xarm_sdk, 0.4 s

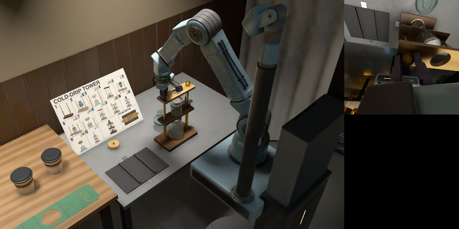R 497 80 308, 1 0 -100, 37 -93 0, 24. Base. Camera -513 946 1285, 57 -52 -63, -67 -74 0
arm.set_servo_cartesian([496.5, 79.8, 307.5, 179.9, -0.7, 21.8])
arm.set_gripper_position(280)
base.move(0.0, 0.0, 0.0)

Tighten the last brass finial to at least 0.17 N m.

arm.set_servo_cartesian([504.6, 81.2, 307.5, 180.3, -0.2, -24.7])
arm.set_gripper_position(2)
base.move(0.0, 0.1, 0.0)
